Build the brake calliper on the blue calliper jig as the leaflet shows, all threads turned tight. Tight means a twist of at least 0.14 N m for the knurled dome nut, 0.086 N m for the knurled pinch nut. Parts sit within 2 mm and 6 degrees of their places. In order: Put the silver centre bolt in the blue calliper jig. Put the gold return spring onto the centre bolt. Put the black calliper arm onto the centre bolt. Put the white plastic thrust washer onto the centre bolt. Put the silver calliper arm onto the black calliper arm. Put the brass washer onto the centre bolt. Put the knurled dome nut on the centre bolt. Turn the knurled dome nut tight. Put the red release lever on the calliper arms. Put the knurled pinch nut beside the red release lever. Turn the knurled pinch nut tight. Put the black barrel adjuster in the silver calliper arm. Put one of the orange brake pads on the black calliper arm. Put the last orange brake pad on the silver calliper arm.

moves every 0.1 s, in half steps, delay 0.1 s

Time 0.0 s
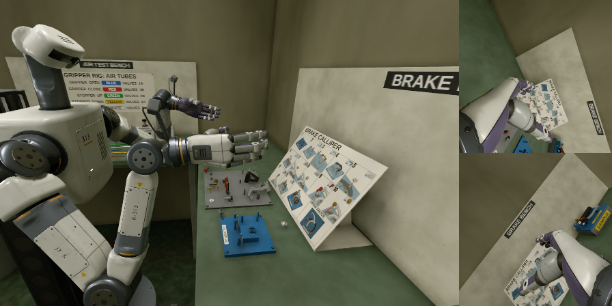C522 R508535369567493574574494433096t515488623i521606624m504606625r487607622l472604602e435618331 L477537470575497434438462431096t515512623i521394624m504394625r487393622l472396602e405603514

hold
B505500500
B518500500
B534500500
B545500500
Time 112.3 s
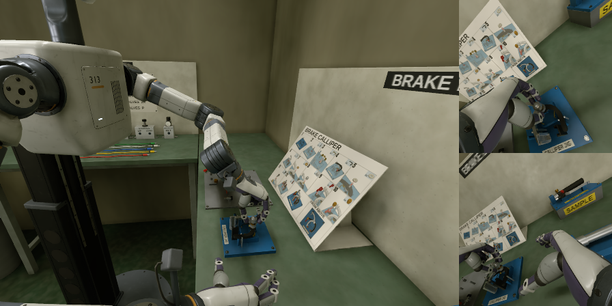C522 R509597327524536590597500474096t515488623i521606624m504606625r487607622l472604602e392576290 L518601372500600498401499485022t515472624i524435625m506434626r490460566l479460559e479544451

L498502498504408500500t500495500i500505500m500506499
L498498498504448500500t500501500i500507500m500501500e489486443
L498500502502508502500t501496499i500503499m500503499
L500500502500564500500t501491498i499504499m500505498r500499498l500500499
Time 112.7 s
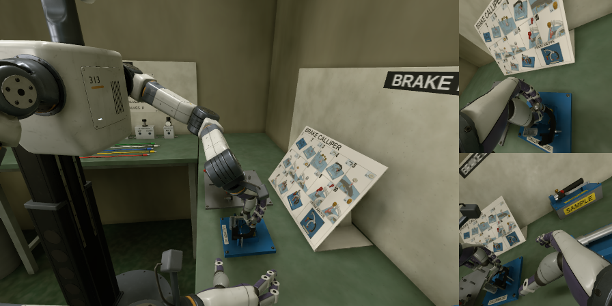C522 R509597327524536590597500474096t515488623i521606624m504606625r487607622l472604602e392576290 L518601372501600500428500430016t515470625i524440626m506438626r490460566l479460559e475544434

L500502504500600500500t501490497i499502498r500500497l500500497
L498500504500612500500t501490497i499504498
L498500504500616500500t500490497i499505498r500500497
L500500502500616500500t500490497i499507498m500505498r500500497l501499498e514470601
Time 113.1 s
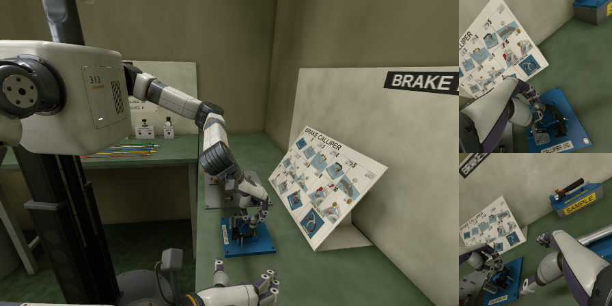C522 R509597327524536590597500474096t515488623i521606624m504606625r487607622l472604602e392576290 L518601372500600500401500489013t516467624i524438626m506440626r490460563l479460557e479542449

L500500502500614500500l501499498
L500500502500610502500r500500497l501499498
L500500502500602502500t499490497l500500498
L502500502498588502500r500499497l500500498e508460529
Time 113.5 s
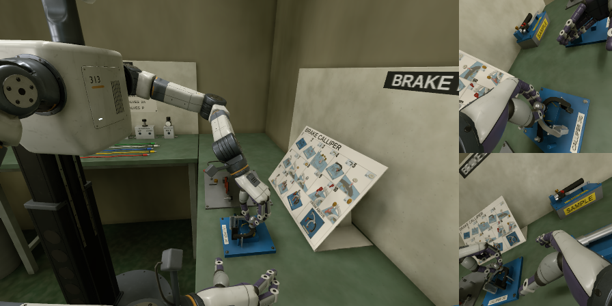C522 R509597327524536590597500474096t515488623i521606624m504606625r487607622l472604602e392576290 L518601373500600501416500555013t516467624i524438626m506440625r490460560l479459555e482536466

L502500502498576500500
L502500502498570500500l500499498
L504500500500570502500
L504500500500568502500r499499499
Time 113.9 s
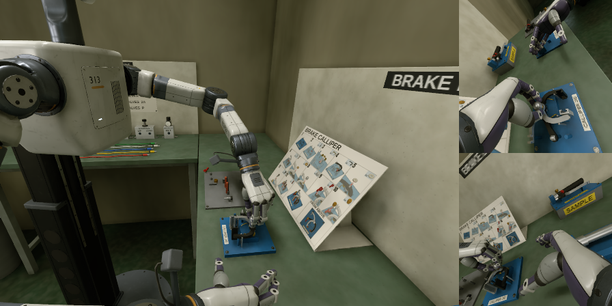C522 R509597327524536590597500474096t515488623i521606624m504606625r487607622l472604602e392576290 L518601373501600501464500593013t516467624i524439626m506440625r491459557l479459552e483530470

L502500500498568502500
L502500500498574500500e496526462
L502500500500586500500r500499499
L502500498500592500500
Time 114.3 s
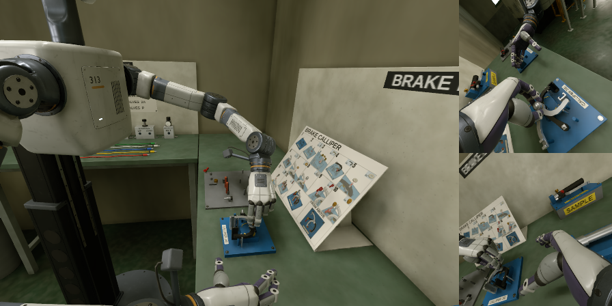C522 R509597327524536590597500474096t515488623i521606624m504606625r487607622l472604602e392576290 L519601373500600500512500599013t516467624i524439626m506440625r490458557l478458551e482535465

L500500498500590500500
L502500498500582500500
L500500498500568498500
L500498498500540498500
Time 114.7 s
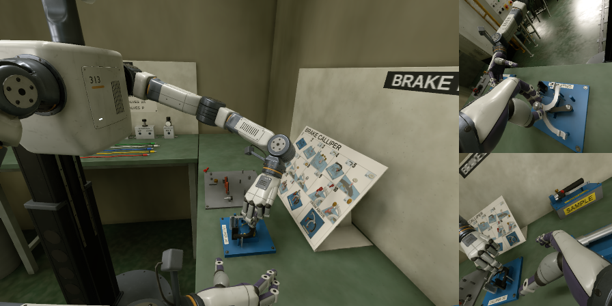C522 R509597327524536590597500474096t515488623i521606624m504606625r487607622l472604602e392576290 L519601373499600499566501575013t516467624i524439626m506440625r490458556l478458551e481536445

L500498500
L500500502502502500500
L500500502
hold
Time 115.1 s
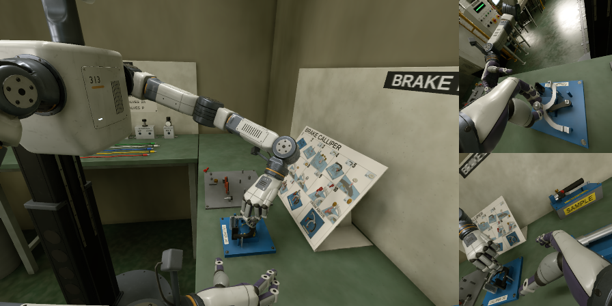C522 R509597327524536590597500474096t515488623i521606624m504606625r487607622l472604602e392576290 L519601372500600500574500567013t516467624i524439626m506440625r490458556l478458551e480535436

hold
Lt499491497i499506498m500504498r500499500
Lt499496499i499502499m500502499
Lt500501500i500499500m500499500r500501500
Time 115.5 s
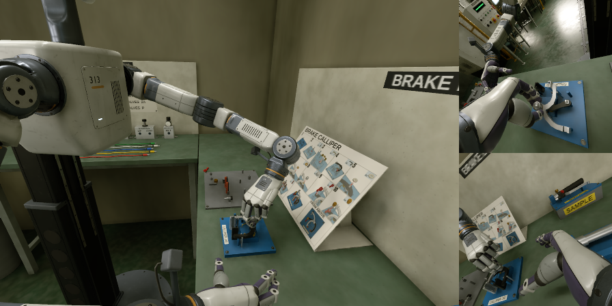C522 R509597327524536590597500474096t515488623i521606624m504606625r487607622l472604602e392576290 L519601372500600500574500567013t516468624i524439626m506440625r490457556l478458551e480535436

Lt500503500i500497500m500497500r500501500
Lt500504500i500496500m500496500
Li500497500
Lt500501500m500497500r500500501l500500501
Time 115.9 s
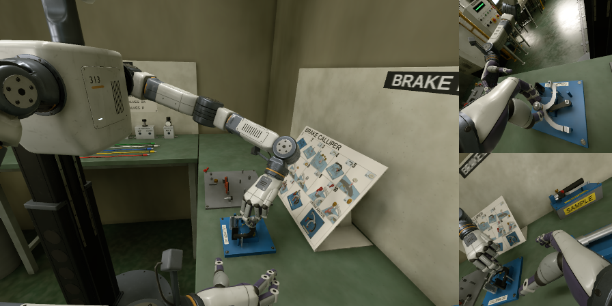C522 R509597327524536590597500474096t515488623i521606624m504606625r487607622l472604602e392576290 L519601372500600500574500567020t516471624i524435626m506436625r490458556l478458551e480535436

Lr500500503l500501501
L500500500500498500500r500501503l500502505
L500500500500476500500t499500500r500501507l500501503e511500547
L500500500500446500500
L500500504500426500500l500500502
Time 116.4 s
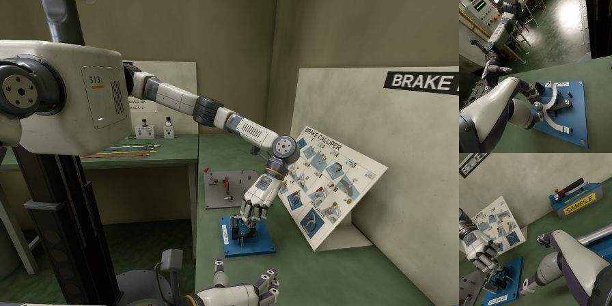C522 R509597327524536590597500474096t515488623i521606624m504606625r487607622l472604602e392576290 L519601372500600500570500571022t516471624i524434626m506434625r490459561l478460555e480535439

L498500504498416500500r500500502
L498500502498410500500r500500502e506484601
L496500500498412500500l501500502
L498498498498424500500e509452553
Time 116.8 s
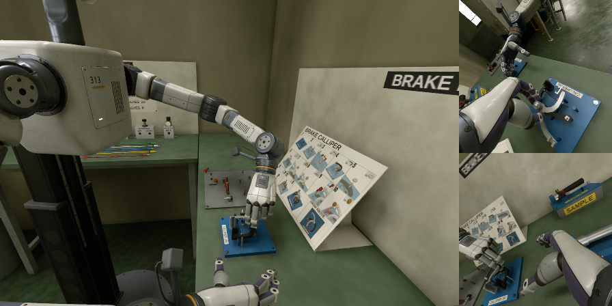C522 R509597327524536590597500474096t515488623i521606624m504606625r487607622l472604602e392576290 L519601373500600501522499597022t515472624i524434626m506434625r490460565l478460557e482535460

L498500500498434500500
L500498500500436500500l500500501
L496500500500438500500l500501501e501482512
L496500498498436500500e493524514
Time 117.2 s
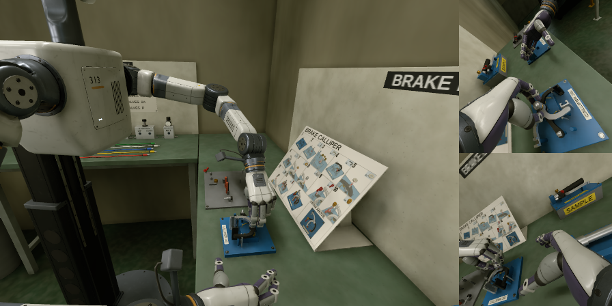C522 R509597327524536590597500474096t515488623i521606624m504606625r487607622l472604602e392576290 L519601373500600501474499597022t515472624i524434626m506434625r490459566l479460559e484525467

L498502500498434500500e485560513
L500500500500428500500
L502500500500414500500
L500498496500398500500
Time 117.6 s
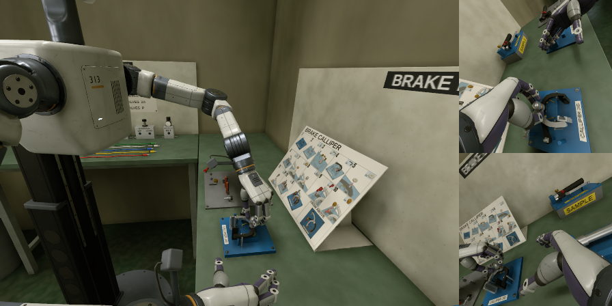C522 R509597327524536590597500474096t515488623i521606624m504606625r487607622l472604602e392576290 L518601373500600500434500576022t515472624i524434626m506434625r490459566l479461559e482533469

L500500496500386500500
L500500496502384500500e491534411
L500500498502384500500
L500500496502384500500t500496500i500506500m500505500
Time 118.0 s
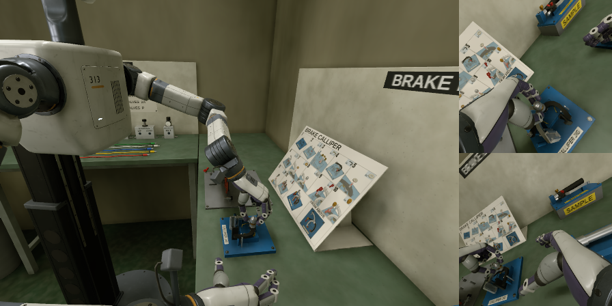C522 R509597327524536590597500474096t515488623i521606624m504606625r487607622l472604602e392576290 L518601372499600499401499512022t515472624i524434626m506434625r490459566l479461559e480541458

L498502498502384500500e475520382
L498502498504394500500t500496500i499507500m500505500e478494391
L498500500504432500500t500496500i499507499m500501499
L498500500502484500500t501498499i499502499m500502499
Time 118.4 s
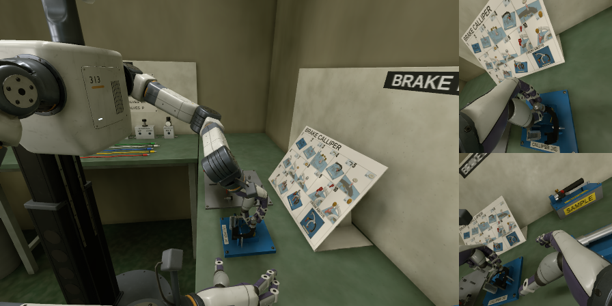C522 R509597327524536590597500474096t515488623i521606624m504606625r487607622l472604602e392576290 L518601372500600499421500439015t515469624i524439626m506438626r490459566l479461559e476544437

L498500502500544502500t502493498i499503498m500504498r500500498l500500499
L500500504500588502500m500505498r500500497l501500497
L500500504500610500500t501493498i499504499
L498500502500616500500t500492498i499505499r500500497l501499497e522476607
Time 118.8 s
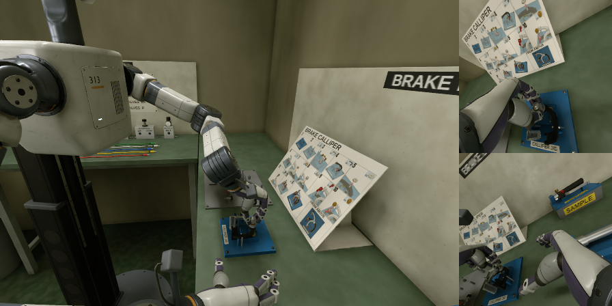C522 R509597327524536590597500474096t515488623i521606624m504606625r487607622l472604602e392576290 L518601372500600500411500454013t516468624i524440625m506439625r490459565l479461558e478543442

L498500502500616500500t499491497r500500497l501499497
L500500502500616500500t499490497i499506498m500504499e512464595
L500500502498612500500r500500497l500500498
L500500502498606500500l500500498
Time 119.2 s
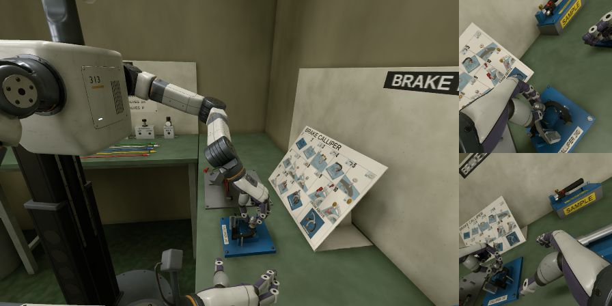C522 R509597327524536590597500474096t515488623i521606624m504606625r487607622l472604602e392576290 L518601372500600501402500522012t516467624i524440626m506439625r490460561l479460555e481538461

L502500502498592502500t499491497r500500497l500500498
L502500502500578502500e507462516
L502500502500570500500
L502500502498568500500m500505498r499499499l500499499
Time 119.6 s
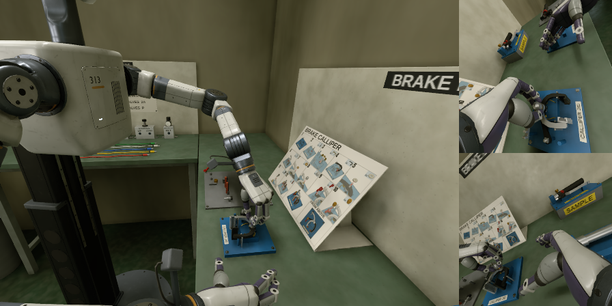C522 R509597327524536590597500474096t515488623i521606624m504606625r487607622l472604602e392576290 L518601373500600501443499582012t516467624i524440626m506439625r491460558l479460552e483531469

L504500502498568500500
L504500500500568502500
L502500500500570502500t499491497r500499499l500499499e496526468
L502500498500580500500
